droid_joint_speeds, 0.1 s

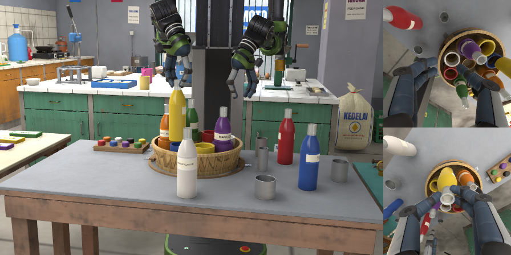R joints -2 3 109 26 -82 141, 523 -161 1060, 0 0 -100, -72 -70 0, 13, tips 0 -17 144, 12 13 146, -12 13 146. L joints -19 -8 114 25 -74 142, 426 57 1013, 0 0 -100, 55 -84 0, 36, tips 0 27 145, 12 -26 146, -12 -26 147. Torso joints 816. Base. Camera 1805 -100 1210, -97 -1 -23, -1 100 1

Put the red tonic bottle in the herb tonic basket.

[-0.45, 0.13, -0.16, -0.11, 0.06, 0.10, 1.00, 0.000, 0.000, 0.000, 0.000, 0.000, 0.000, 0.000, 0.000, 0.000, 0.68, -0.21, 0.20, 0.18, -0.15, -0.33, 0.71, 0.000, 0.000, 0.000, 0.000, 0.000, 0.000, 0.000, 0.000, 0.000, 0.000, 0.000, 0.000, 0.00]
